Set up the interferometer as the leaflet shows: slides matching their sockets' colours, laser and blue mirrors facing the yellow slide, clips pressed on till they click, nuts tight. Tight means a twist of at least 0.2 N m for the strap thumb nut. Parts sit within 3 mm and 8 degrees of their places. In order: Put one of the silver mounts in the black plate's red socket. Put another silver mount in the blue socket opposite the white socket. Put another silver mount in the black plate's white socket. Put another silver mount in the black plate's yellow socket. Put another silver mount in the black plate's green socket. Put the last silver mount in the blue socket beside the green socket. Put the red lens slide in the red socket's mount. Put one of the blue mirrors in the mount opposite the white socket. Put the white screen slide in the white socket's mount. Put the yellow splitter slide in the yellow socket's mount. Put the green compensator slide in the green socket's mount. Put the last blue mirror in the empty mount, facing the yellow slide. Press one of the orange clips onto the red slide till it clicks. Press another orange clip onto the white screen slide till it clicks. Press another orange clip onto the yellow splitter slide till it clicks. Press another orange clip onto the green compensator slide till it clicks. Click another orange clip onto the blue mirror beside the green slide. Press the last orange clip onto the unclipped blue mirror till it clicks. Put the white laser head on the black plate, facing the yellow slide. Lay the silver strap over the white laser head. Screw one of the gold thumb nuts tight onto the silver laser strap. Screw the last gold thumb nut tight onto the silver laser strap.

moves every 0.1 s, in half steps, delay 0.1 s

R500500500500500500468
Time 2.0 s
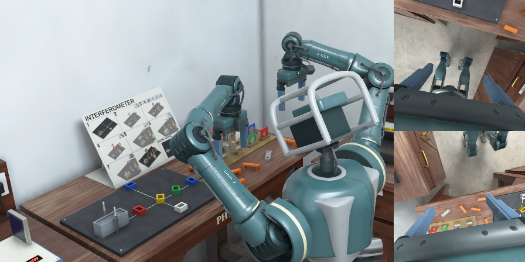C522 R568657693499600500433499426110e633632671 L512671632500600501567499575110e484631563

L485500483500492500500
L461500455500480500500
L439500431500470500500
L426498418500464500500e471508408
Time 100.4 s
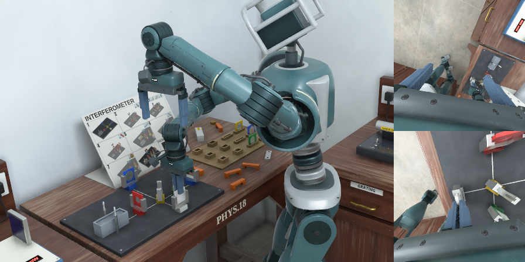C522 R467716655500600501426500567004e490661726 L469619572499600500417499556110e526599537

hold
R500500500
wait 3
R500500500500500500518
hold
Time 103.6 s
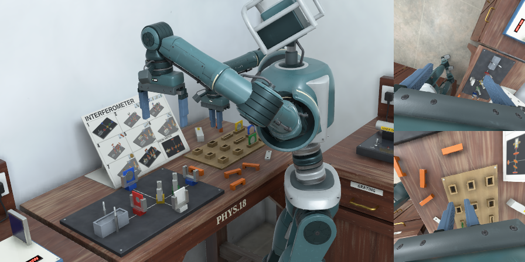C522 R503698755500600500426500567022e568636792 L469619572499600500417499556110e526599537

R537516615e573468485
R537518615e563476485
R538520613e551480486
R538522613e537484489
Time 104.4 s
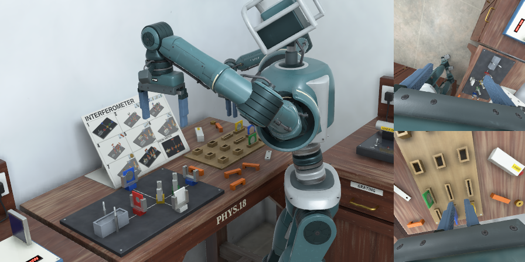C522 R521707804500600500427500568022e590627787 L469619572499600500417499556110e526599537

R526542576
R516542551
R510538531
R505522514
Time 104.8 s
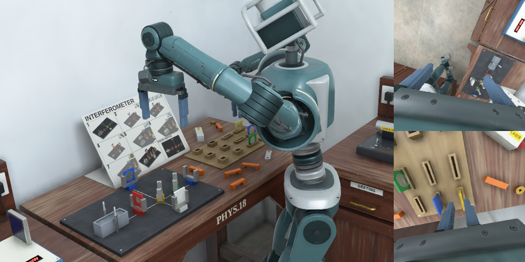C522 R527716821499600499426500568022e587628788 L469619572499600500417499556110e526599537

R502508504
R500500500
hold
hold
hold
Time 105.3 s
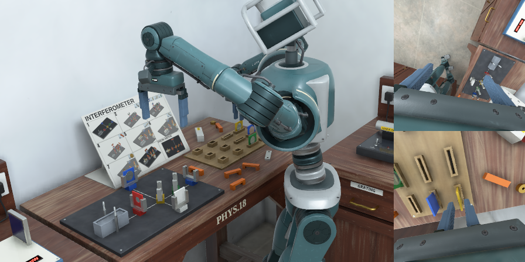C522 R528719822499600499426500568022e585629789 L469619572499600500417499556110e526598537

R500524500
R498542502
R498532502
R500512500
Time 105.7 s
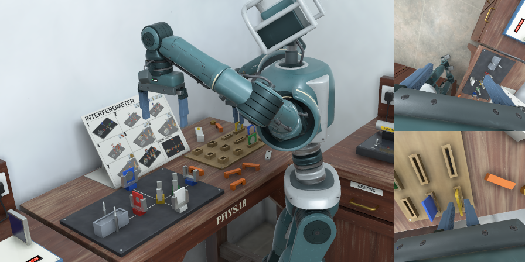C522 R527724823499600499426500568022e583630789 L469619572499600500417499556110e526598537

hold
hold
R500500500500500500478
hold
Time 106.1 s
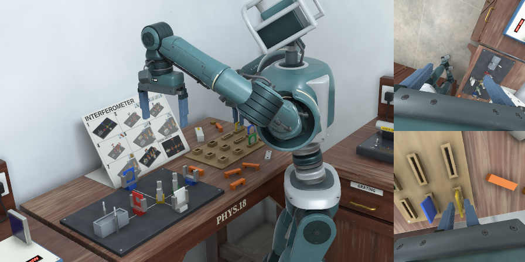C522 R527725823499600500426500568022e583630790 L469619572499600500417499556110e526598537

hold
hold
hold
hold
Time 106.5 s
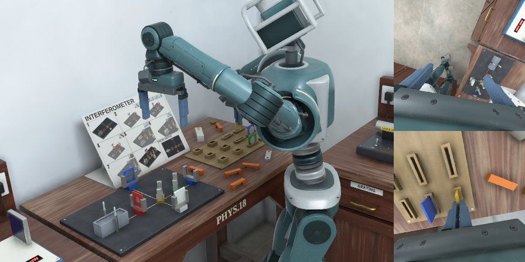C522 R527725823499600500426500568004e583630790 L469619572499600500417499556110e526598537

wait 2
R496464496500496500500
R493426487500494500500
R486400473500490500500e539486487
R479396458500488500500
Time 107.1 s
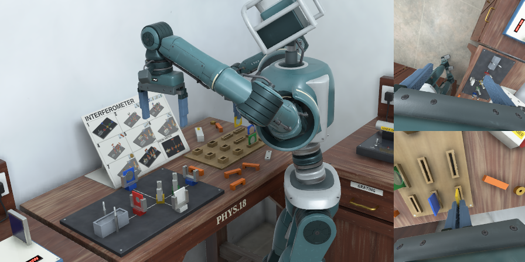C522 R526714821499600500424500565004e586628788 L469619572499600500417499556110e526598537

R465416433500486500500
R455444410500484500500
R448472394500484500500
R444492388498484500500
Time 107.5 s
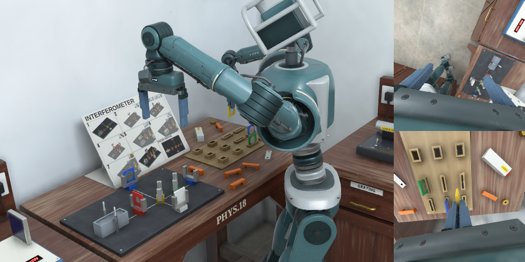C522 R518698805499600501417499556004e590626787 L469619572499600500417499556110e526599537

R444500386498484500500
R444502388498484500500
R444502386498486500500
R444500386500486500500
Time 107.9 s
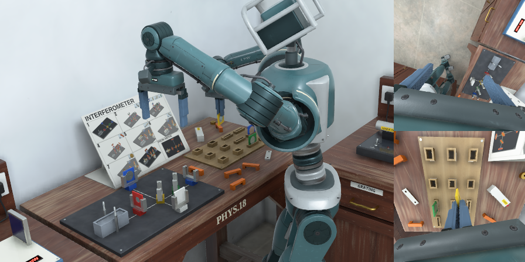C522 R505698781499600500411499546004e581630790 L469619572499600500417499556110e526599537

R444500388500484500500
R444500388500484500500
R444500388500484500500e390540494
R444500386498484500500
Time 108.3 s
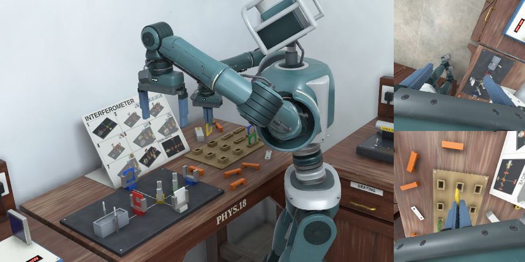C522 R493698756500600501407500536004e562639792 L469619572499600500417499556110e526599537

R444500388498486502500
R444502388500486502500
R444500388500484500500
R444500388500484500500
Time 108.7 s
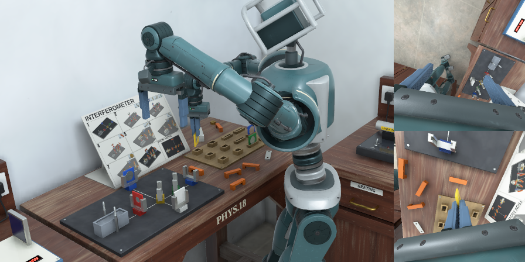C522 R480698732500600501403499525004e536647787 L469619572499600500417499556110e526599537

R444500388498484500500
R446500388498484502500e404508421
R446500388500486502500
R444500388500486502500
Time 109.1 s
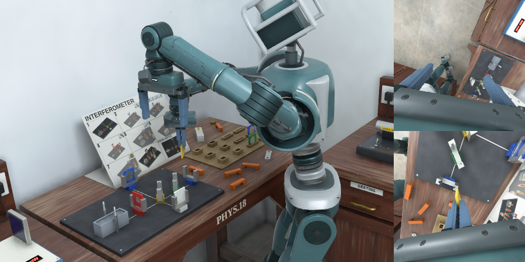C522 R468698707500600500401500513004e512652771 L469619572499600500417499556110e526599537

R444502386500484500500
R444504389500484500500
R451512402498486502500
R458520417498488502500
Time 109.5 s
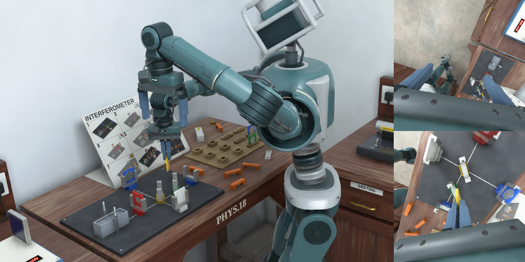C522 R455699683501600501400501502004e495652749 L468619572499600500417499556110e526599537

R468526439500490502500
R479530458500492502500
R489524481
R496516496
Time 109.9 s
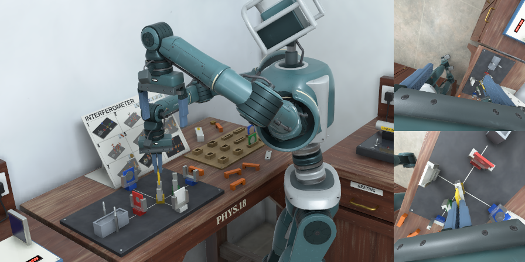C522 R449704671500600501400500495004e490653735 L468619572499600500417499556110e526599537

R500510502
R500504502
hold
hold
hold
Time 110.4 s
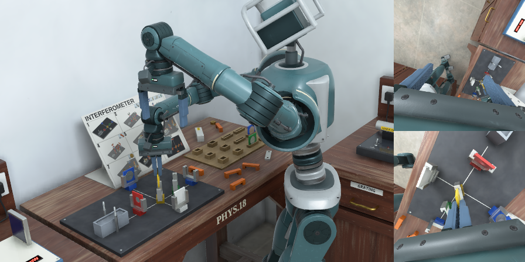C522 R449706671499600501400499495004e490654734 L469619572499600500417499556110e526599537

R498502502498500498500
R498506502
R500510500
R500512500
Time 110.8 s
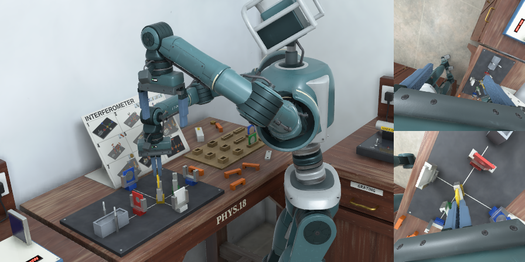C522 R448706672500600500400500495004e490655734 L469619572499600500417499556110e526599537

R500512500
R500510500
R500510500
R500512500
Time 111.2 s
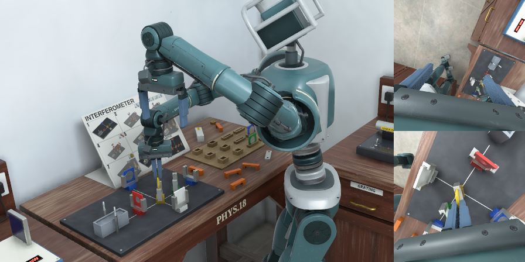C522 R448709672500600500400500495004e491656734 L469619572499600500417499556110e526599537

R500512500
R500510500
R500510498
R500512498
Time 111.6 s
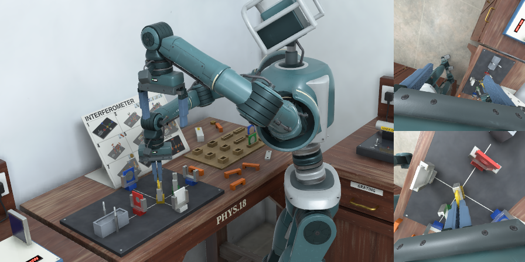C522 R448711672500600500400500495004e491657734 L469619572499600500417499556110e526599537

R500512500
R500512500
R500512500
R502512500
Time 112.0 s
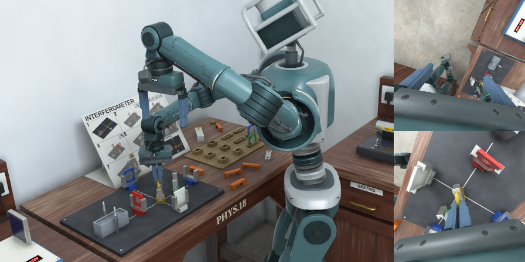C522 R448714671500600500400500495004e491658734 L469619572499600500417499556110e526599537

R502510500
R500508500
hold
hold
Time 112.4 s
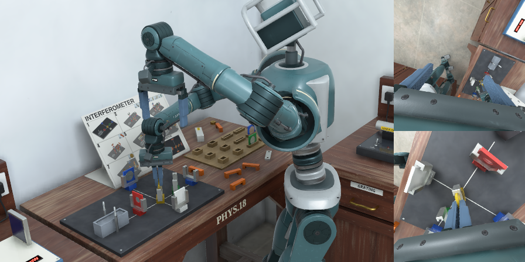C522 R449716671500600500400500495004e491659733 L469619572499600500417499556110e526599537

hold
R500504500500500500518
hold
hold
hold
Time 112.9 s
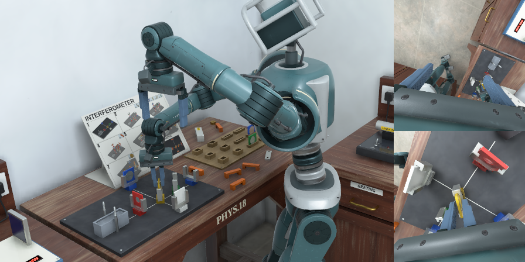C522 R449716672501600500400501495019e491659733 L468619572499600500417499556110e526599537

hold
hold
R502464504500504500500
R507428511500506500500
R524410532500512500500
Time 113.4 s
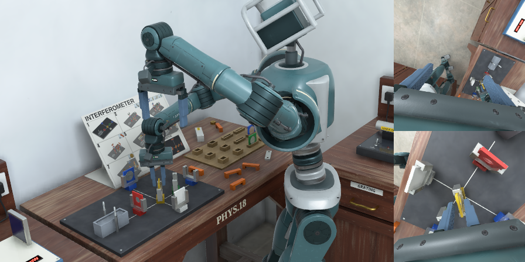C522 R449713672500600500400500496022e491658734 L468619572499600500417499556110e526599537

R542418555500516500500
R560448579500518500500
R573478594500518498500
R579496602500518498500
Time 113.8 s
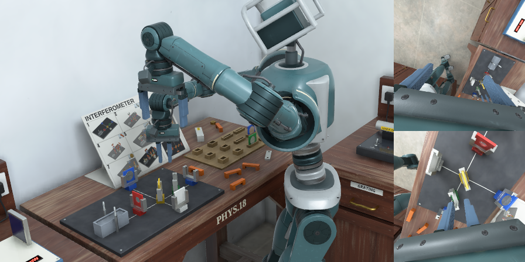C522 R457697682499600500400499507022e495652748 L469619572499600500417499556110e526599537

R579500602500518498500
R581502600500518498500
R581502600500518498500
R581504602502518498500
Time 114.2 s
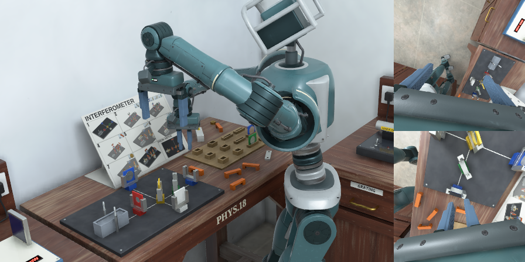C522 R475696704499600499402499520022e511652770 L469619572499600500417499556110e526599537

R578504604502520498500
R572506606500520498500
R566508609500518498500
R560510611500518498500
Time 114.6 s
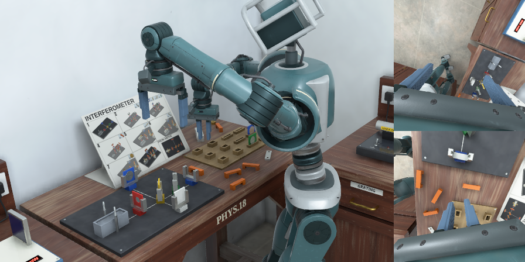C522 R492697726499600500406499534022e537648787 L469619572499600500417499556110e526599537

R560512611500518498500
R564516609500518500500
R570520604502518500500
R577522598502518498500
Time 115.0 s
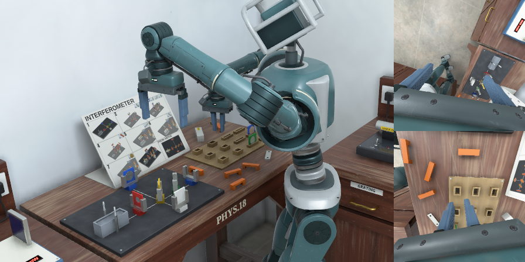C522 R506700750499600499411500547022e568636792 L468619572499600500417499556110e526599537

R581524592500518498500e613442470
R586530587500518500500e599448461
R586536581500516500500e583454460
R577540570500516500500
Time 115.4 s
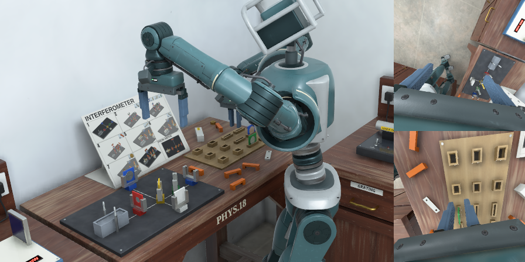C522 R524706770499600499419500558022e592623785 L469619572499600500417499556110e526599537

R564544555502514500500
R543546539502510500500
R526542524500508500500
R511526511
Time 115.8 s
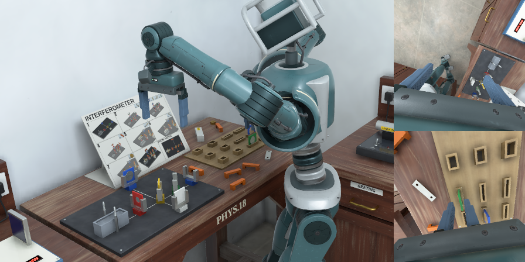C522 R538716782499600500425499566022e600618780 L469619572499600500417499556110e526599537

hold
hold
R500498500
R500504500
